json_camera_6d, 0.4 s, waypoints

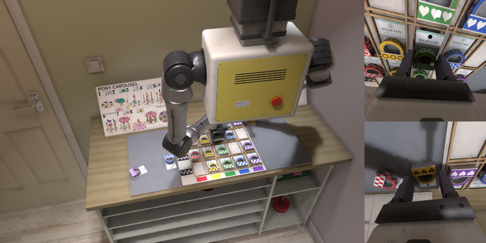R 387 -18 1659, 4 73 68, -96 23 -18, 58. L 189 71 1569, 4 73 68, 98 -16 11, 50. Base. Camera 1183, -5 -73 -68
{"right": {"position": [0.387, -0.018, 1.659], "rotation": [0.293, 0.644, -0.707, -0.955, 0.231, -0.185], "gripper": 0.058}, "left": {"position": [0.189, 0.071, 1.569], "rotation": [-0.190, -0.661, 0.726, 0.981, -0.157, 0.114], "gripper": 0.050}, "base": [0.000, 0.000, 0.000]}

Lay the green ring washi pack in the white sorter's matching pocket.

{"right": {"position": [0.388, -0.005, 1.672], "rotation": [0.293, 0.644, -0.707, -0.955, 0.231, -0.186], "gripper": 0.058}, "left": {"position": [0.190, 0.084, 1.580], "rotation": [-0.190, -0.659, 0.728, 0.981, -0.156, 0.115], "gripper": 0.050}, "base": [0.000, 0.000, 0.000]}
